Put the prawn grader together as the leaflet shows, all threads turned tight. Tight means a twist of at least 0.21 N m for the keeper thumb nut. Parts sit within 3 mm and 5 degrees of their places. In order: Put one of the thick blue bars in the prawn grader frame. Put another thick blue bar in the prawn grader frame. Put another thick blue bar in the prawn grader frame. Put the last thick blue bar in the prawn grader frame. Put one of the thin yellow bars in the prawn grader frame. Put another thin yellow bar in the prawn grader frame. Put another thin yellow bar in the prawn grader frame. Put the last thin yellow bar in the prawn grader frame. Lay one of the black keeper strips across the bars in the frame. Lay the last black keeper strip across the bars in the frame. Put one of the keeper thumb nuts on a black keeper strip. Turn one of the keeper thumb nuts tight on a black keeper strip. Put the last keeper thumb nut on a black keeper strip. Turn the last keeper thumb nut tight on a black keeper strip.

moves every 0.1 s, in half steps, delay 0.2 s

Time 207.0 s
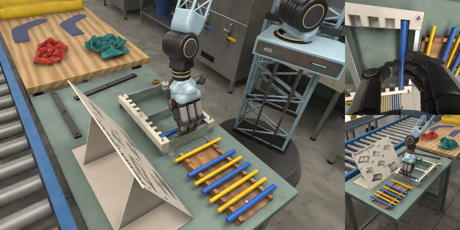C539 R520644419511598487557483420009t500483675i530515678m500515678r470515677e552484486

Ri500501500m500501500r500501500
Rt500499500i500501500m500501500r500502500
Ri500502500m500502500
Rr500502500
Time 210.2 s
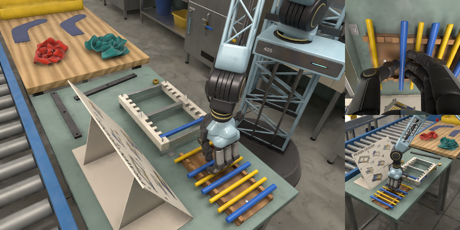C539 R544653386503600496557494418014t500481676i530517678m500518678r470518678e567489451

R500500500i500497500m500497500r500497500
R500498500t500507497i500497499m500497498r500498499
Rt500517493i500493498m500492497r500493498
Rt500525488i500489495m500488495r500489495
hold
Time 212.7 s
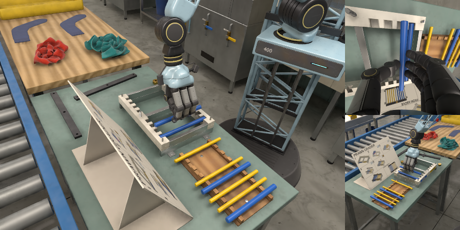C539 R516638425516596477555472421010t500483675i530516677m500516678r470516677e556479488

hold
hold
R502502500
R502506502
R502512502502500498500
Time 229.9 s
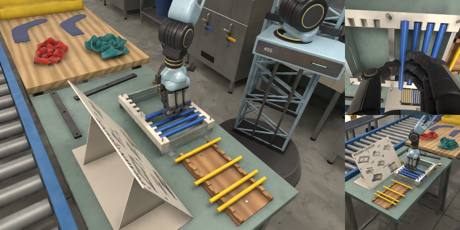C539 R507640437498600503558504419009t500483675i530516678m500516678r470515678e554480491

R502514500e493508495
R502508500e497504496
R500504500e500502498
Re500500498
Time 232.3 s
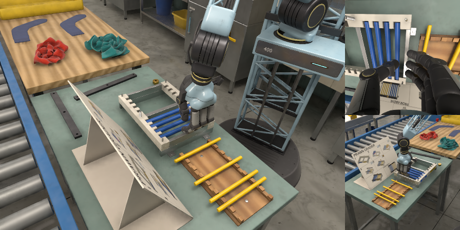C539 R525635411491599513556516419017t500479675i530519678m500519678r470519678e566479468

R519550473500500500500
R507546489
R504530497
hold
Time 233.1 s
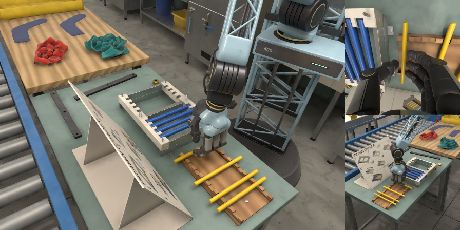C539 R534647399490598514556517419017t500479675i530519678m500519678r470519678e566487455

R502532500500498500500t500502499m500498499r500499500
R500536500t500508498i500495499m500495499r500496499
R500526502t500501500i500499500m500499500r500499500
R500512502t500505499i500497499m500497499r500497499
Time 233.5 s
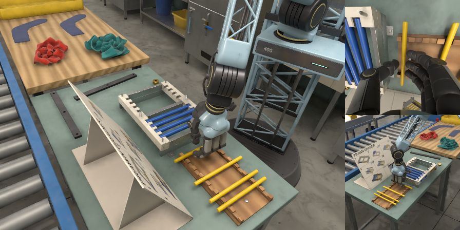C539 R534650399490598514556517419015t500479676i530518678m500518678r470518678e565489453

Rt500498501i500501500m500501500r500500501
Rt500498501m500502500
Rt500497501
Rt500498501r500499500
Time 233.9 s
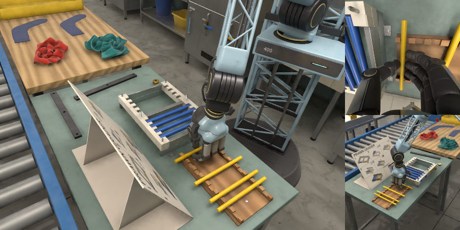C539 R534653400490598514556517419010t500483675i530516678m500516678r470516678e565491452

Rt500503500i500497500m500496500r500496499
R500498500t500505500i500496500
Rm500496500r500497500
Rt500506497i500498499m500499499r500497499
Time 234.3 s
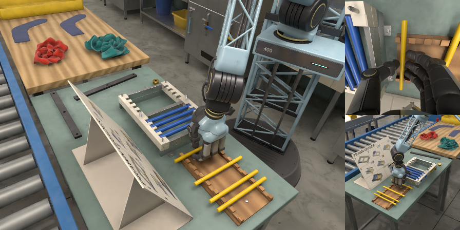C539 R534653400490599514557517419013t500481676i530516678m500517678r470516678e565491452

Rt500515493i500493497m500494497r500492497
Rt500521490i500490496m500491496r500488495
R500490500t500518492r500489496
R500474500t500518491i500489495m500490496r500488495
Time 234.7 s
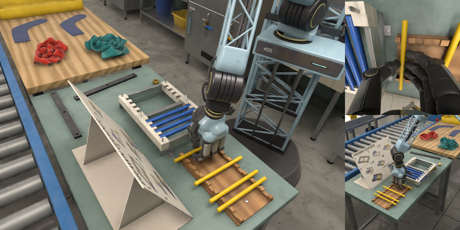C539 R534653400490599514557517419008t500484676i530515678m500515678r470514678e565490452

R500452500
R500434500t500518492i500489496
R490424513498500498500
R475422538496500497500t500519491i500489496m500490496
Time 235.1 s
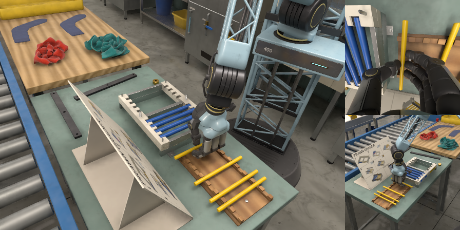C539 R534646399490599514557517419006t500485675i530514678m500514677r470514678e567485456

R458442562491500493500e496460579
R442474580487500490500e489470572
R435496591484500486500e484482565
R432502594482500486500e478488565
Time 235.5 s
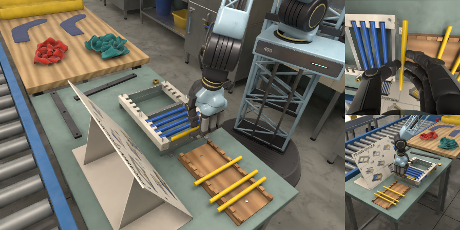C539 R529633406492599510557513419006t500485675i530514678m500514677r470514678e569477468

R434502596480500487500e471496568
R432502596480500487500e467500571
R434502594482500486500e466506565
R435502591484500488500e469510555
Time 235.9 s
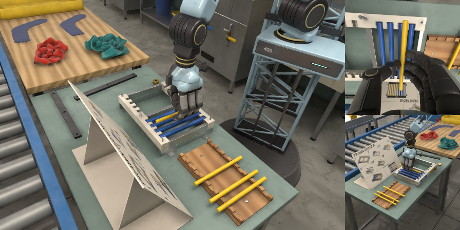C539 R515633426502600497558496418006t500485675i530514678m500514677r470514678e564474482

R442506580487500492500e470514546
R451514569491500495500e467518543
R466524549
R485534524
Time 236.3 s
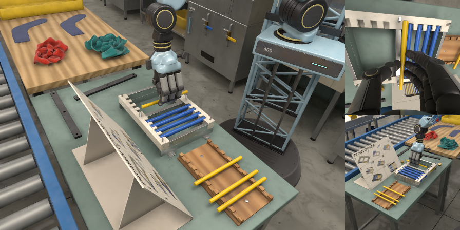C539 R502633444511598485556481420006t500485675i530514678m500514677r470514678e557476495

R497530504500500500500
R500514500
hold
hold
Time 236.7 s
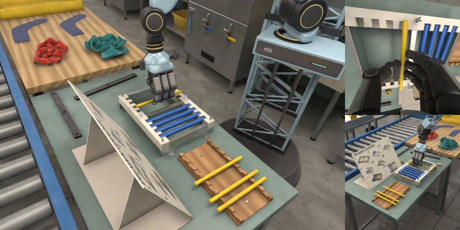C539 R497639451512598483556479420006t500485675i530514678m500514677r470514678e552481499

hold
R500504500502498500500
R500506500502496498500
R500510498
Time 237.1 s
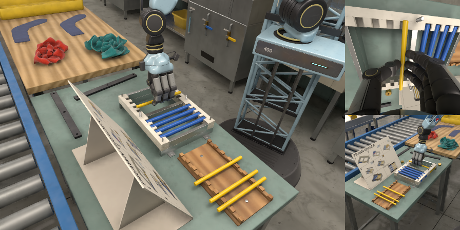C539 R497639451512598483556479420006t500485675i530514678m500514677r470514678e551481499

R500514500
R500516500
R500516500
R500514500
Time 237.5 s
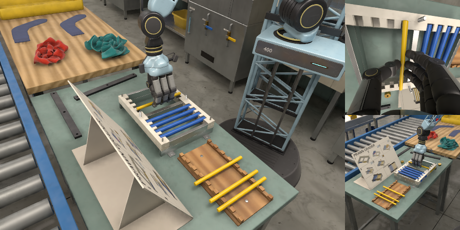C539 R497642451513598484557479421006t500485675i530514678m500514677r470514678e550482498

R500512500
R500508500
hold
Rt500518492i500488495
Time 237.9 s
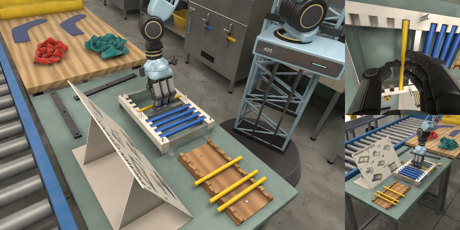C539 R497645451513598484557479421006t500485675i530514678m500514677r470514678e548484497

hold
Rt500514494i500491496m500493497r500491496
Rt500505498i500497499m500497499r500497499
Rt500499500i500501500m500501500r500501500
hold
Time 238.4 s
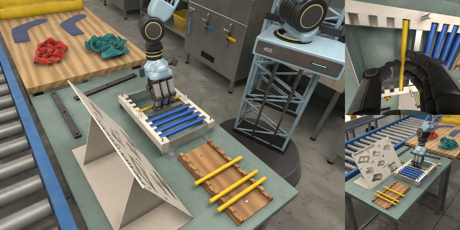C539 R497645451513598484557479421006t500485675i530515678m500514677r470514678e548485497

Rt500499500i500501500m500501500r500501500
Ri500501500m500501500r500501500
R500498500
R500482500r500501500
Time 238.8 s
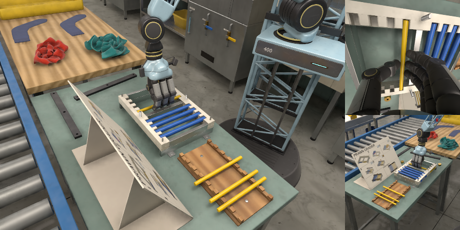C539 R497645451513598484557479421010t500483676i530516678m500516678r470515678e548485498

R504466497
R514454482500500502500r500501500
R529456460502500502500t500499500
R544470436504500503500
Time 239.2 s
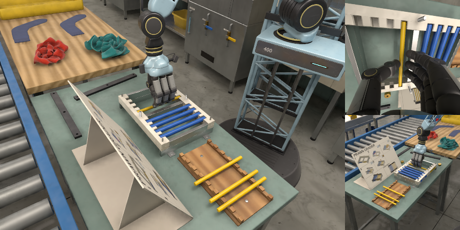C539 R498640451513598484557479421011t500483676i530517678m500516678r470516678e550482498

R554488422506500503500t500498500
R559498415506502503500
R559500413507502505500m500501500
R561500413507500505500
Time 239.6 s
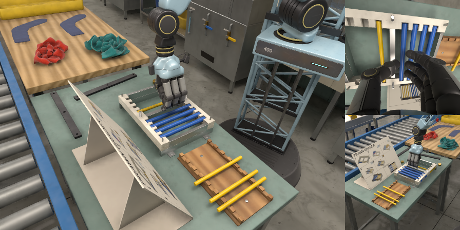C539 R507635437510599487557483420012t500481676i530517678m500516678r470517678e558477490

R563500413505500505500e547494425
R561500413505502505500e549496427
R561498413507502505500
R559498413507500505500
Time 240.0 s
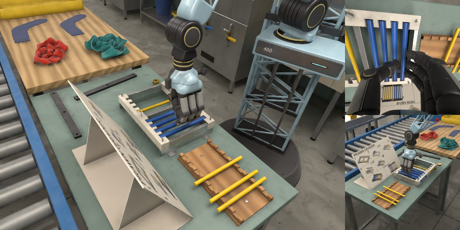C539 R520635418506599491557489419013t500481676i530517678m500517678r470517678e567475475

R559500413504500503500
R561500415
R559500415
R558504418
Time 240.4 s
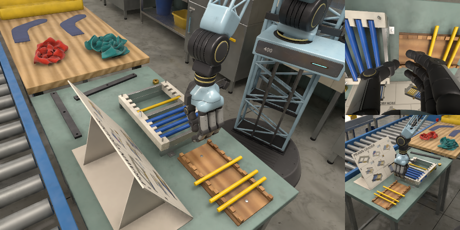C539 R533635400503600496557494418013t500481676i530517678m500517678r470517678e576476460

R552514424
R541532442500500500500
R527544460
R515546480
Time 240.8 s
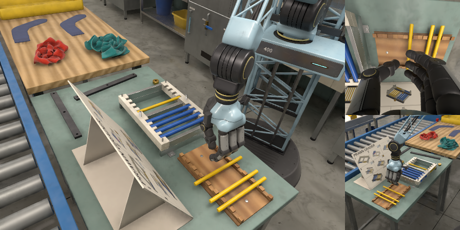C539 R545637383503600496557495418014t500481676i530517678m500517678r470517678e582479450

R505538493
R500522500
hold
hold
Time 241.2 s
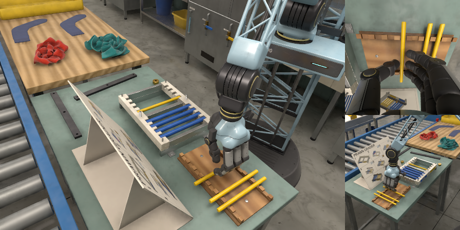C539 R548646379503600496557495418014t500481676i530517678m500517678r470517678e582485443

hold
R504518501
R506532501
R506534501
R502526500
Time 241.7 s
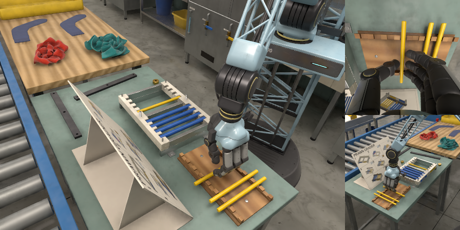C539 R548648379503600495557494418014t500481676i530517678m500517678r470517678e581486442

R500514500
hold
hold
hold
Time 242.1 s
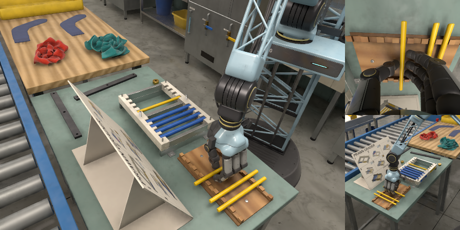C539 R549654379503600496557495418014t500481676i530517678m500517678r470517678e579490439

Rt500501500i500498500m500499500r500498500
Rt500504500i500495500m500496500r500495500
hold
Rt500499500i500495500m500496500r500495500
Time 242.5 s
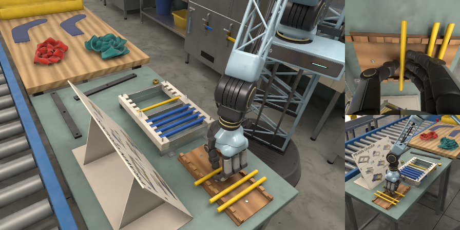C539 R549654379503600496557495418013t500481676i530516678m500517678r470516678e579490439

Rt500499500i500500499m500496501r500500499
Rt500504499i500499499m500500499r500498499
Rt500509497i500498499m500499499r500498499
Rt500512496i500495498m500498498r500496499
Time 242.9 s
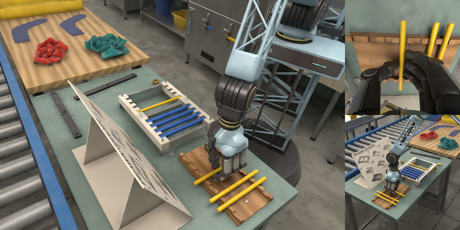C539 R549653379503600496557495418010t500480676i530513678m500513678r470513678e579489439

R500498500i500494498m500496498r500495498
R500484500r500494498
R500466500
R500446502e525468519
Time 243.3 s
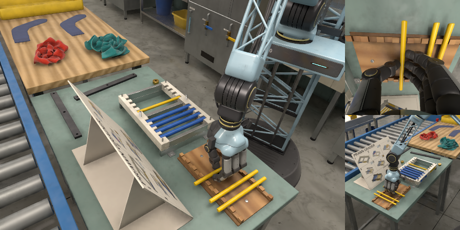C539 R549653379503600496557495418008t500483676i530514678m500514678r470514678e579489439

R499432504e530460526
R488422518e520454542
R471424538
R454450563
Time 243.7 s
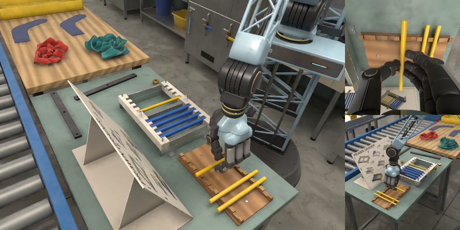C539 R548641379503600495557494418007t500483676i530513678m500514677r470514678e584483444

R442482580498498498500
R435500589496498497500
R435500591496500497500
R437500591496502497500
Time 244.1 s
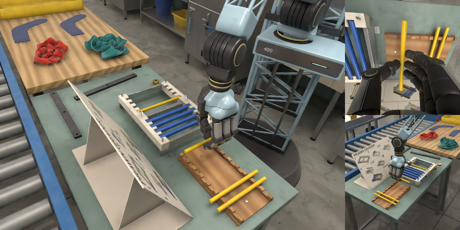C539 R538632394504600494557493418007t500483676i530513678m500514677r470514678e582475456

R437502589495500495500
R433502592495500495500
R435500589495500495500
R437500589496500497500
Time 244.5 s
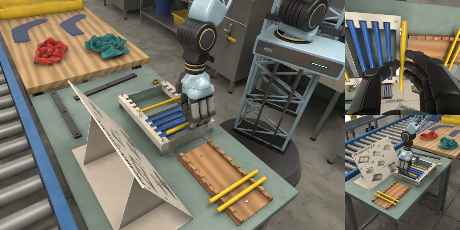C539 R524633413507599490557488419007t500483676i530513678m500514677r470514678e572474470

R435502589496500497500e464506561
R435502591496500497500e466508561
R437502589496500497500e466510561
R439502587496500497500e467510559
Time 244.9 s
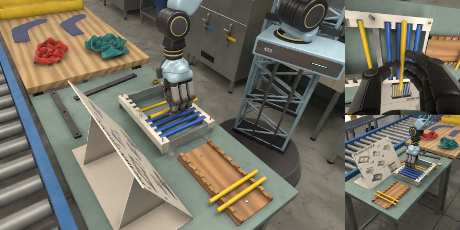C539 R511633432510599486556483419007t500483676i530513678m500514677r470514678e563475484

R441504585e469512553
R447508574498500500500e473514542
R459516558
R476528533500502500500
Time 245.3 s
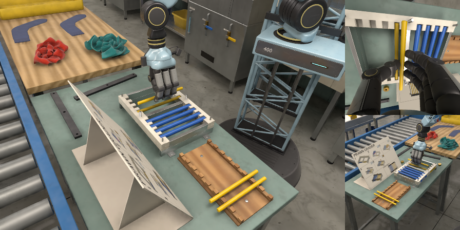C539 R498633451512598483556480420007t500483676i530513678m500514677r470514678e556477497

R492534513
R498524502
R500508500
hold
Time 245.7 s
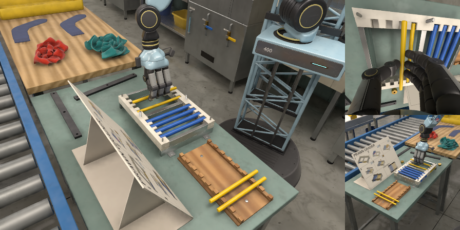C539 R493639457512598483556479420007t500483676i530513678m500514677r470514678e551481501

Ri500493498m500496499
R500500500
R500504500500498500500
R502506500502496498500
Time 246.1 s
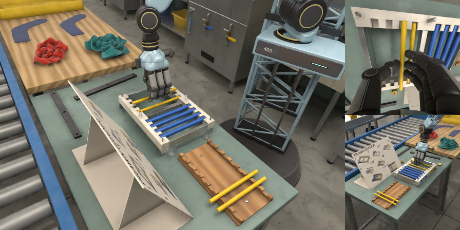C539 R493640457512598483556479419008t500483676i530513678m500514678r470514678e550482501

R502510500
R500512500
R500514500
R500514500
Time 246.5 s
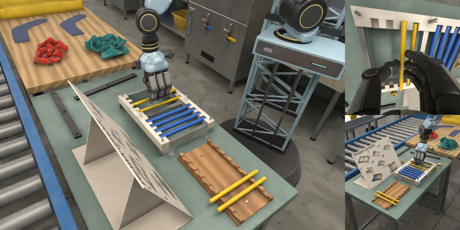C539 R493641457513598484557479420007t500483676i530513678m500514678r470514678e549483501

R500514500
R500512500
hold
hold
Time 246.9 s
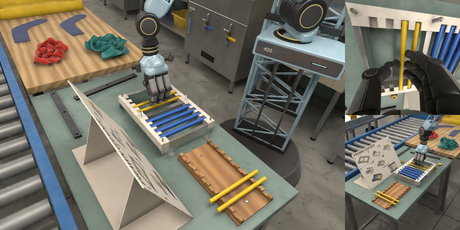C539 R493644457513598484557479420007t500483676i530513678m500514678r470513678e547485500

R500500502
hold
Rt500507498i500494498m500497499r500496499
Rt500502499i500498499m500499499r500499499
Rt500499500i500501500m500501500r500501500
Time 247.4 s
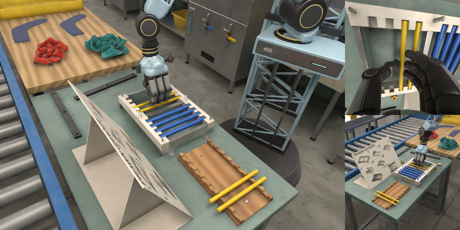C539 R493645457513598484557479420007t500483676i530513678m500514678r470513678e547485500

R500500500
Rt500499500i500501500m500501500r500501500
Rt500499500i500501500m500501500r500501500
Rt500498500i500502500m500502500r500502500
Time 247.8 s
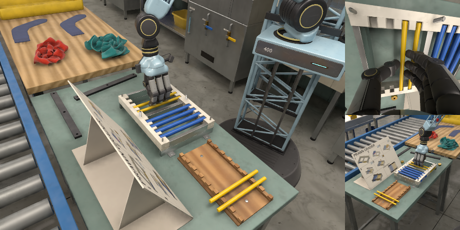C539 R493645457513598484557479420010t500482676i530515679m500515678r470514678e547485500

Rm500502500r500502500
R500498500t500500499m500502500r500502500
R502480498m500502500r500502500
R505462493t500501500
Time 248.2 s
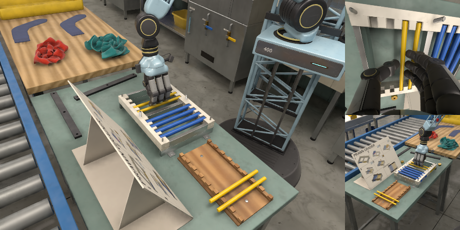C539 R493645457513598484557479420012t500480676i530516678m500516678r470515678e547485500

R519452475i500502500r500501500
R536458451i500501499
R551474427500500502500
R561492411502500502500
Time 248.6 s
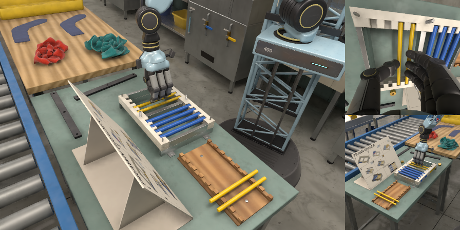C539 R495638455513598484557479420013t500481676i530517679m500518678r470517678e551481500

R564500407502502502500
R566500406502502502500t500499500e534490435
R566498406502500502500
R566500404502500502500
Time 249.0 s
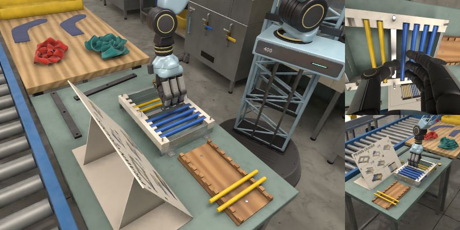C539 R507635437511598485557481420013t500481676i530517678m500518678r470517678e558477490

R564500407
R564498407502500502500
R566498406502500502500
R566500406502500502500
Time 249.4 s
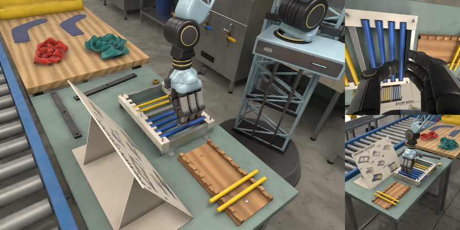C539 R521635417510599487556483419014t500480676i530517678m500518678r470517678e565476476

R567500408500502502500
R566500406
R566500406500500502500e542510440
R564500407e542512440
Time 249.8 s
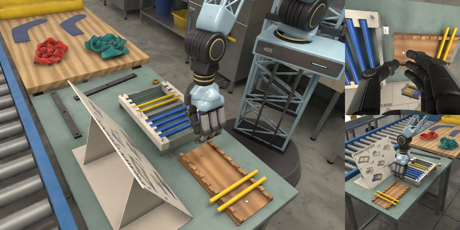C539 R535635397508599488556486418014t500480676i530517678m500518678r470517678e573476463

R565502409e537516445
R559510413e529520448
R547528429e517528449
R536544451e504534453
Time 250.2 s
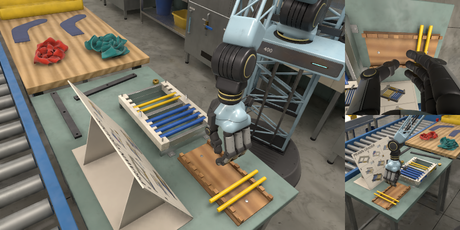C539 R549635377508599489556487418014t500480676i530517678m500518678r470517678e582479450

R519550475e494532467
R507544491e489526479
R500526498e491514491
Re496504499
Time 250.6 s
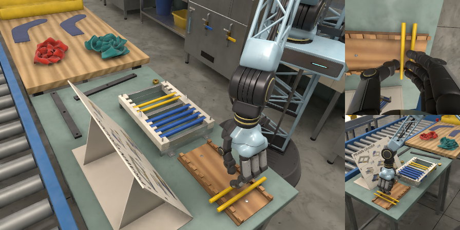C539 R557643366508599489556487418014t500480676i530517678m500518678r470517678e584486440

hold
hold
R504516499
R506530499500498498500
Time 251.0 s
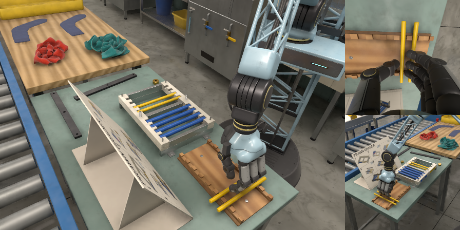C539 R557647365508599489556486418014t500480676i530517678m500518678r470517678e583488439

R506534499
R502526500
R502512500
hold
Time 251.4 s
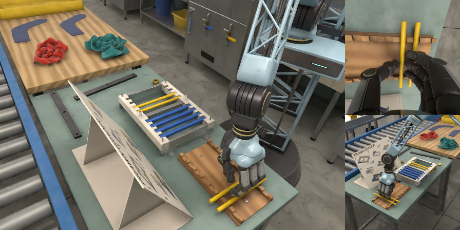C539 R558652365509599489557486419014t500480676i530517678m500518678r470517678e581491437

hold
Rt500502500m500499500r500498500
R500498500t500505500i500496500m500496500r500495500
hold
Rm500496500
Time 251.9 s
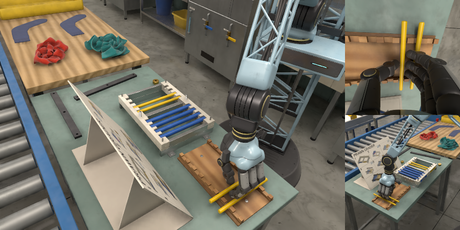C539 R558653365509599489557486419014t500480676i530517678m500518678r470517678e580492436

Rt500505498i500499500m500499500r500498499
R500498500t500514494i500494498m500495498r500493497
R500484500t500522489i500490496m500490496r500489495
R500466500t500519491i500491496m500491496r500490496
